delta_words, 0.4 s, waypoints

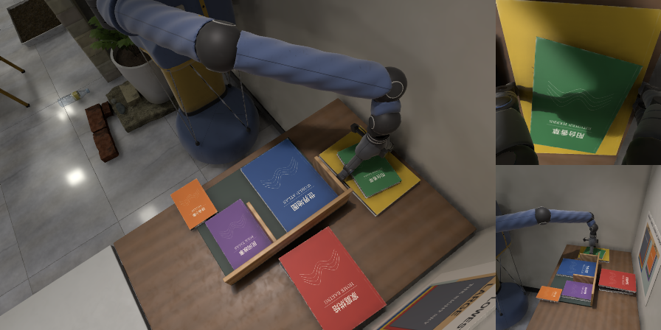R 293 982 455, 1 100 -1, 82 0 57, 152, tips 0 -107 166, 15 106 167, -15 106 167. Base. Camera 992, -9 90 43, 99 10 0

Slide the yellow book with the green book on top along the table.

R left 44 away 68 tipaway 0t500520510i500486507m500484507 B500500500
